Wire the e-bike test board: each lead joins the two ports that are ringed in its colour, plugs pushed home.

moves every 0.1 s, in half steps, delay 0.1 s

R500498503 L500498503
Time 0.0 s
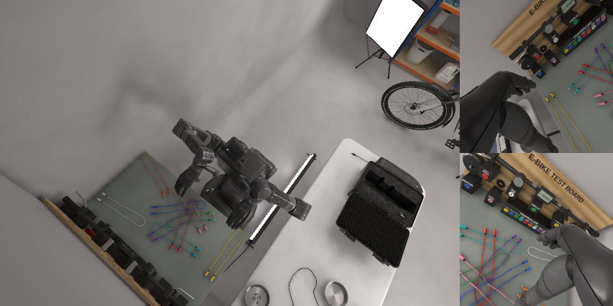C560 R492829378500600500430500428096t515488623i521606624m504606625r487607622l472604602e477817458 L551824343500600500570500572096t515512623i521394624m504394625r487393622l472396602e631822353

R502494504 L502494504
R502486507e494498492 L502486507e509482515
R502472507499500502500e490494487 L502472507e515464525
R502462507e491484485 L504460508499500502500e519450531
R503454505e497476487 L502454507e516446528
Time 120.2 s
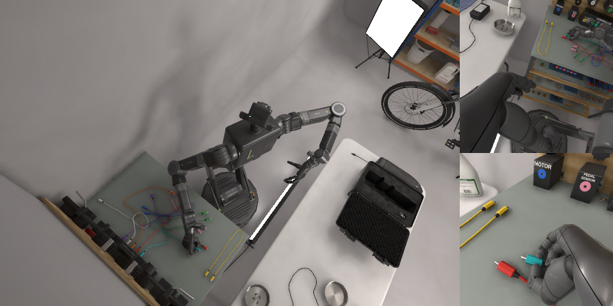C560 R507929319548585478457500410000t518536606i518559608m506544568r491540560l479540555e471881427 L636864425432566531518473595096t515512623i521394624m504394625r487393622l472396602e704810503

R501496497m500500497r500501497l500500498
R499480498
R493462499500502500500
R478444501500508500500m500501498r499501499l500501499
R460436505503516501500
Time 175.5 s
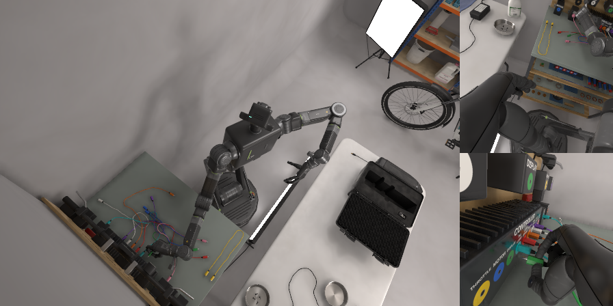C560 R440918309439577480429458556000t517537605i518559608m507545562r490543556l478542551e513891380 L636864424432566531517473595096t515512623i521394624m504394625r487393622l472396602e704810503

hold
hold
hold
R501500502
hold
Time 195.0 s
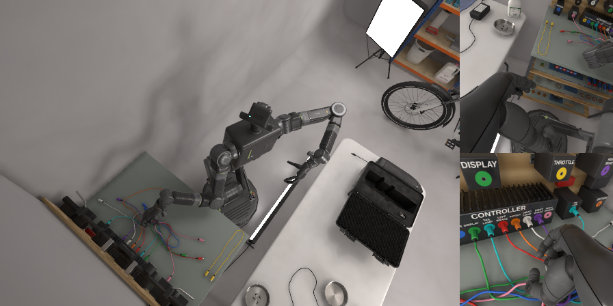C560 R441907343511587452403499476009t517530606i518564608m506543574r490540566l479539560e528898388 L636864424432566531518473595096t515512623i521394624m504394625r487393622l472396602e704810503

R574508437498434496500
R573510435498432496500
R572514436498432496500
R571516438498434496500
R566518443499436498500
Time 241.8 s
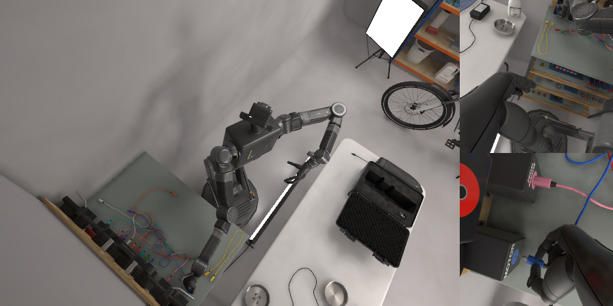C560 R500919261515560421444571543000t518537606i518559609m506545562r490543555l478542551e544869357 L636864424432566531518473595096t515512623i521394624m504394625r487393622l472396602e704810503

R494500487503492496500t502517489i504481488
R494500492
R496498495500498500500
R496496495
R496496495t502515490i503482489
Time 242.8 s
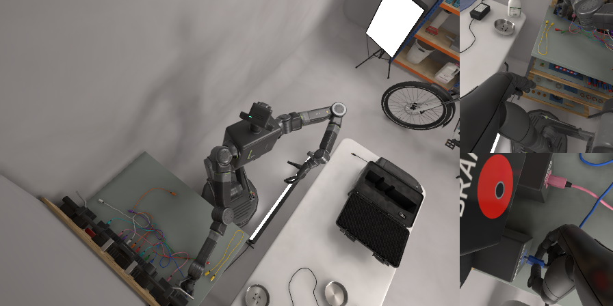C560 R499919257520561423443571542000t517537606i518560609m506545562r490543556l478542551e538866354 L636864424432566531518473595096t515512623i521394624m504394625r487393622l472396602e704810503

Rt505529477i507470475
Rt506530475i508469473
hold
R496498497
R496498497500502500500
R495496498498506501500
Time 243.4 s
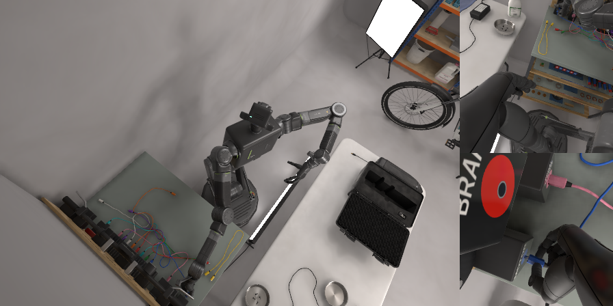C560 R499919257520561423443571542000t516539606i518561609m506545562r490543556l478542551e538866354 L636864424432566531518473595096t515512623i521394624m504394625r487393622l472396602e704810503

R492492497497512504500
R489490492497514504500
R486488489500514500500
R481488487501510497500
R480488485502506499500
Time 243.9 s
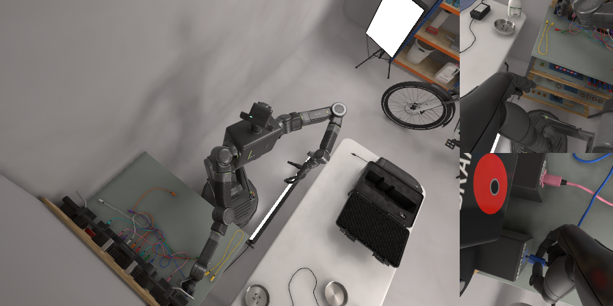C560 R499919256513561422446571546000t515540605i518563609m506545562r490543556l478542551e538865354 L637864424432566531518473595096t515512623i521394624m504394625r487393622l472396602e704810503

R478486486500504500500
R480488485500504500500t508525478
R478488486
R478488486498502501500
hold
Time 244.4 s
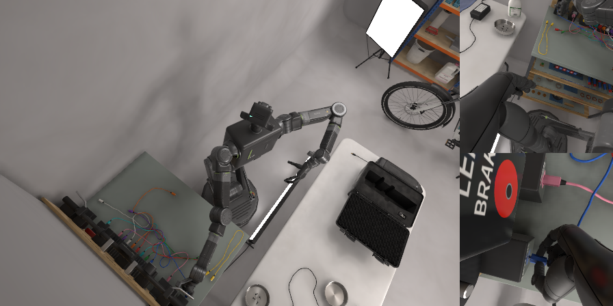C560 R498918255512563423449570550000t514542604i517565609m506545562r490543556l478542551e534861352 L637864425432566531518474595096t515512623i521394624m504394625r487393622l472396602e704810503

hold
hold
R491494495m500500501
R498496501t507518486i507469480m500500503r500499502l500499501
R501498502t504503496i503484492m500499506r500498506l500499503
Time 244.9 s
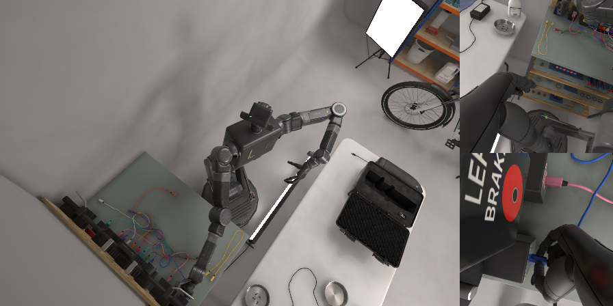C560 R497918255511563423449570550000t514542604i517565609m506545563r490543556l478542551e534861351 L637864424432566531518473595096t515512623i521394624m504394625r487393622l472396602e704810503

R501498502t503490503i500498498m500497509l501498506
R503496501t503488502i500501499m500499508r500499508
R504494503t502488503i500502499m500500506r500500507
R508492512t500494501r500500507l500500502
R510492522t500499500l500500502
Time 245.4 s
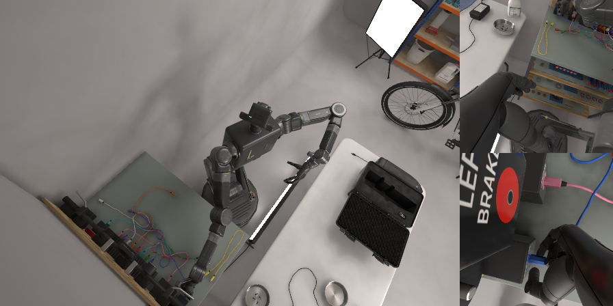C560 R497917255511562422449571549011t518529607i517567608m506543573r490540565l478540557e536862352 L636864424432566531518473595096t515512623i521394624m504394625r487393622l472396602e704810503

R512490534
R510490546i500497499
R511490552r500500498l501500501
R511492552i500499500
R508494536
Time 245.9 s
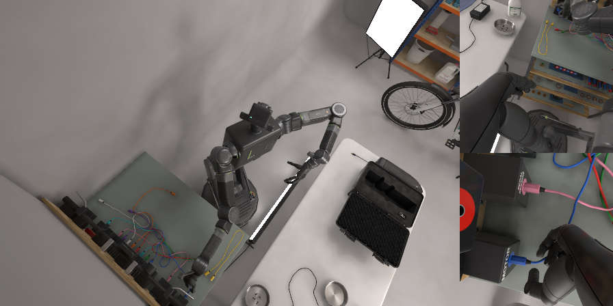C560 R500916265511562422449571549010t518529606i518564607m506543574r490540568l478539559e546869357 L636864424432566531518473595096t515512623i521394624m504394625r487393622l472396602e704810503

hold
hold
hold
hold
hold
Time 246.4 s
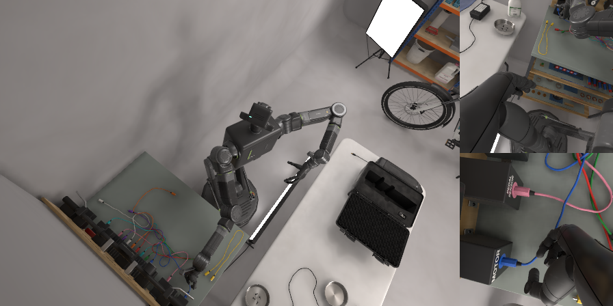C560 R501916268511562422449571549009t518529606i518564607m506543574r490540567l479539559e550871360 L636864424432566531518473595096t515512623i521394624m504394625r487393622l472396602e704810503

R498496501i500501501
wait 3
R508482512
R519466522
R538454535505504506500i500500499
R553452542510508513500
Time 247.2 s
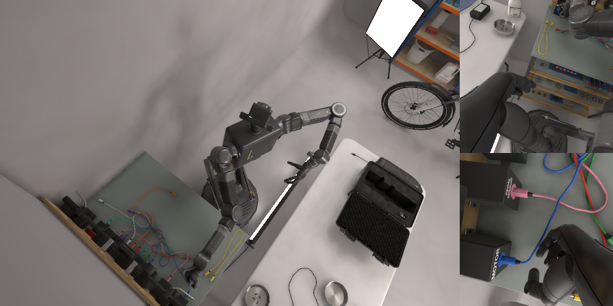C560 R502912270511562422449571549010t518529606i518565608m506543574r490540567l479539559e553871361 L636864424432566531518473595096t515512623i521394624m504394625r487393622l472396602e704810503

R563460541517510518500
R564472538521514521500e546500523
R561486531524516524500e525508519
R555498527525516526500e508510512
R550506523524514524500e497506504
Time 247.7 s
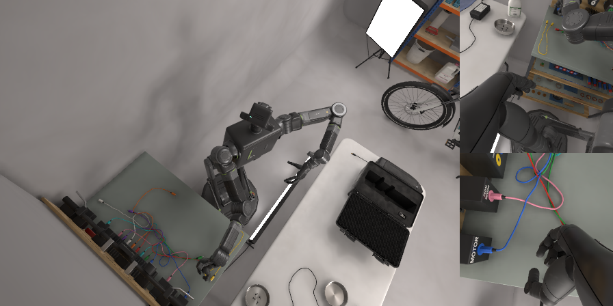C560 R517905280493573432445554564010t518529606i518565607m506543574r490540567l479539559e565871367 L637864424432566531518473595096t515512623i521394624m504394625r487393622l472396602e704810503

R550514521526514523500e498496496
R544526519526516523500
R540534514525514521500
R531540510521512517500
R521542508517508512500
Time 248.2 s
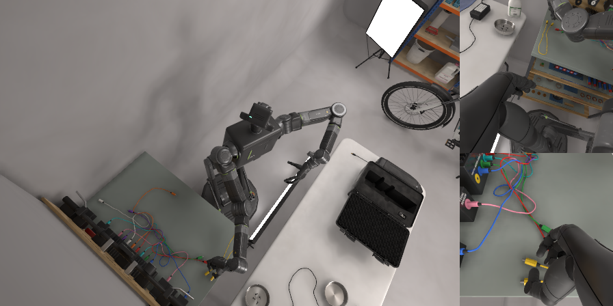C560 R528910286468582453446525580010t518529606i518565607m506543574r490540567l479539559e564870365 L637864424432566531518473595096t515512623i521394624m504394625r487393622l472396602e704810503

R510536507510504507500
R503526505
R499512503
hold
R500498500
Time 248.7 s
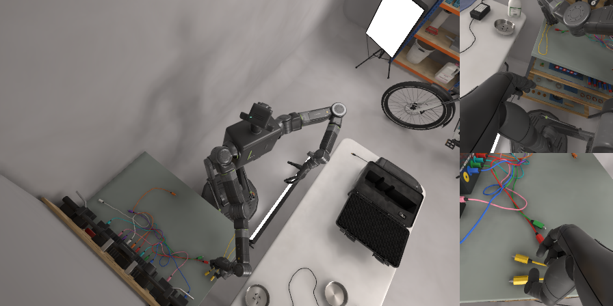C560 R531918287462584461448516584010t518529606i518565607m506543574r490540567l479539559e561867361 L636864424432566531518473595096t515512623i521394624m504394625r487393622l472396602e704810503

hold
hold
R484506499t500502500i500499500
R472514497t501508497i501493497m500500498r500500498l500500499
R462524498t500502499i500498499m500501500r500500499l500499500
R462530498502498499500t500507497i501493497m500500498r500500498l500500499
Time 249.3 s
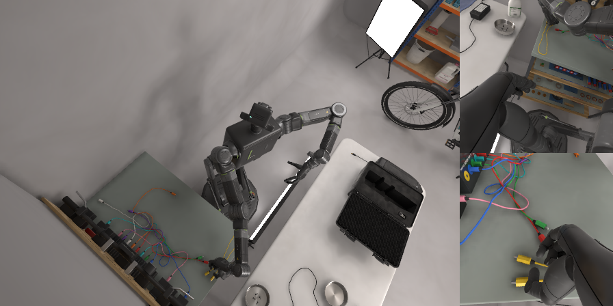C560 R529920287462584460448516584006t518532606i518563607m506543574r490540566l479540559e559867361 L637864424432566531518473595096t515512623i521394624m504394625r487393622l472396602e704810503

R469534499t499497502i499502502m500500501r500500501l500500501
R482534500500498500500t500501500i500498500r500500499l501500500
R493526499t499496502i499503502m500500502r500500501l501500501
R498516501t500498501
R498506501
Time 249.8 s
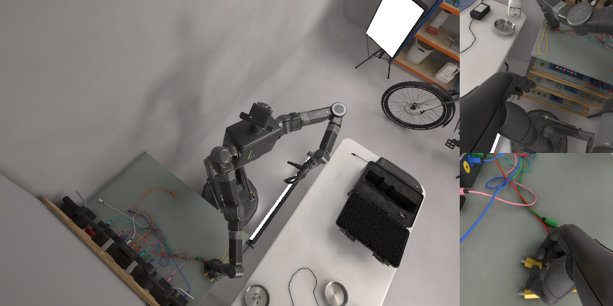C560 R523928286462584461447515583003t518534605i518560607m506543574r490540566l479539559e554868359 L636864424432566531518473595096t515512623i521394624m504394625r487393622l472396602e704810503

Rt500498501
hold
Rt499498500
hold
Rt499505500i500495500
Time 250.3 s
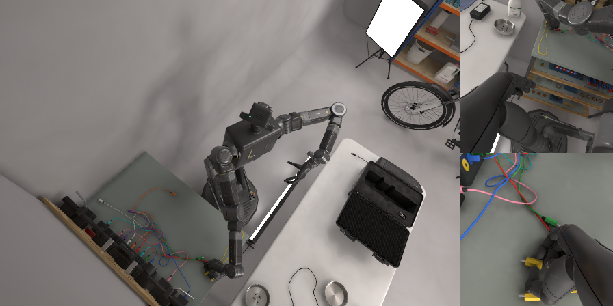C560 R523929286463584460447516583006t518532606i518562607m506543574r490540566l479539559e553868359 L637864424432566531518473595096t515512623i521394624m504394625r487393622l472396602e704810503

Rt499504500
Ri501495500
Rt500503497i501495497m500500499r500500499
Rt502516490i504484489m500500497r500500497l500500498
Rt504527481i506476480
